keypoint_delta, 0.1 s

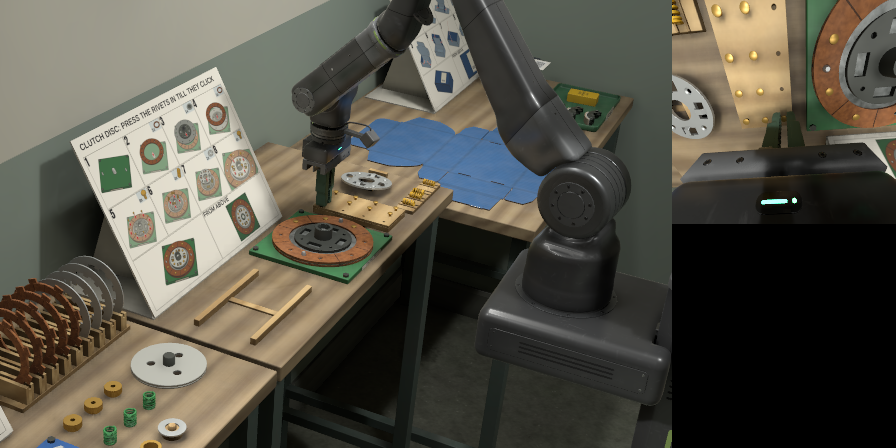R 42 909 1906, 0 100 0, -43 0 -90, 8. Base. Camera 939, 3 45 89, 100 -7 0

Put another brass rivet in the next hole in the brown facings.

R500494499496499493503499508 B500500500
